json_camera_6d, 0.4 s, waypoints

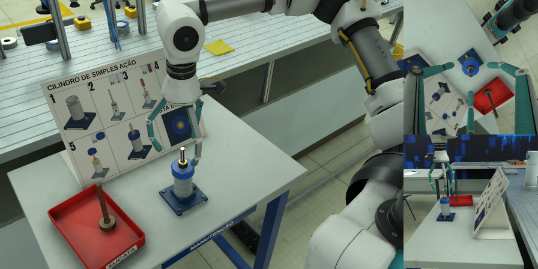R -46 32 839, -2 77 64, -50 55 -67, 94, tips 0 -54 199, 46 27 199, -46 27 199. Camera 742, 2 -77 -64
{"arm": {"position": [-0.046, 0.032, 0.839], "rotation": [0.866, 0.337, -0.370, -0.500, 0.546, -0.672], "gripper": 0.094, "thumb": [0.000, -0.054, 0.199], "index": [0.046, 0.027, 0.199], "middle": [-0.046, 0.027, 0.199]}}

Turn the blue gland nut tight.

{"arm": {"position": [-0.044, -0.021, 0.796], "rotation": [0.865, 0.335, -0.372, -0.501, 0.550, -0.669], "gripper": 0.095, "thumb": [0.000, -0.054, 0.199], "index": [0.046, 0.027, 0.199], "middle": [-0.047, 0.027, 0.199]}}
